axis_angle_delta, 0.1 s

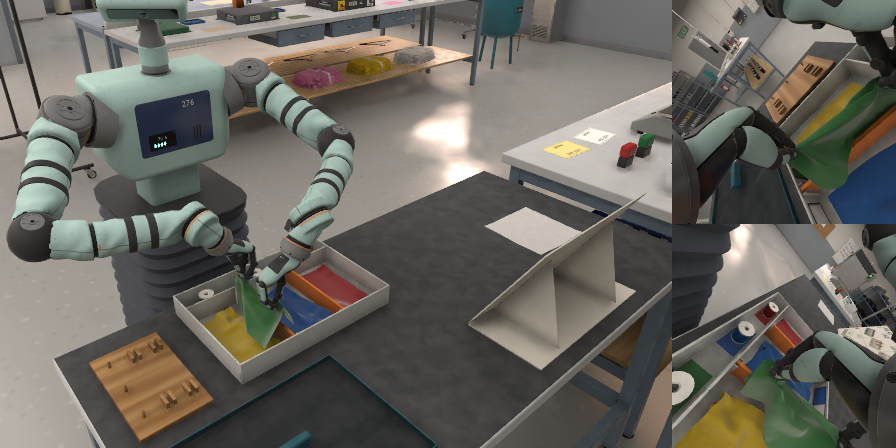R 359 -18 113, 0 1 -100, 2 100 1, 0, tips 12 42 104, 19 38 104, 4 45 107. L 498 -29 120, 0 0 -100, 2 100 0, 0, tips 13 -34 104, 17 -44 104, 3 -40 105. Base. Camera 1309 -544 856, -66 56 -50, 65 76 0

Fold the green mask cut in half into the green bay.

right position: 0.0 0.0 -0.6; rotation: 0.49 -0.84 0.23 0.1; thumb: 0.2 1.8 -0.8; index: -0.4 -1.0 -0.5; middle: 0.0 -1.2 -0.6
left position: 0.0 -0.1 -0.6; rotation: -0.75 -0.66 0.04 0.3; thumb: 0.1 -1.5 -0.6; index: 0.0 0.8 -0.4; middle: 0.0 0.5 -0.3
base: 0.0 0.0 0.0
